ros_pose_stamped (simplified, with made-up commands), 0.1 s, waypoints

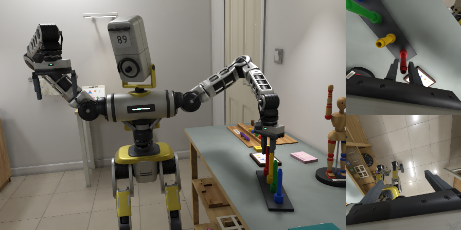R 282 -289 398, 0 0 -100, 0 -100 0, 110. L 296 488 109, -1 0 -100, -90 -44 0, 26. Base. Camera 1336 -9 559, -96 11 -24, 13 99 -5
right_pose: {position: {x: 0.2820, y: -0.2889, z: 0.3975}, orientation: {x: 1.000, y: -0.001, z: 0.001, w: 0.000}}
right_gripper: {position: 0.1100}
left_pose: {position: {x: 0.2963, y: 0.4885, z: 0.1094}, orientation: {x: -0.849, y: 0.529, z: 0.004, w: 0.000}}
left_gripper: {position: 0.0263}
base: {forward: 0.0000, left: 0.0000, turn_left: 0.000}

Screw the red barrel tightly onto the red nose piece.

right_pose: {position: {x: 0.2825, y: -0.2883, z: 0.3976}, orientation: {x: 1.000, y: -0.001, z: 0.001, w: 0.000}}
left_pose: {position: {x: 0.2971, y: 0.4887, z: 0.1097}, orientation: {x: -0.849, y: 0.528, z: 0.003, w: 0.000}}
base: {forward: -0.0001, left: 0.0000, turn_left: 0.000}
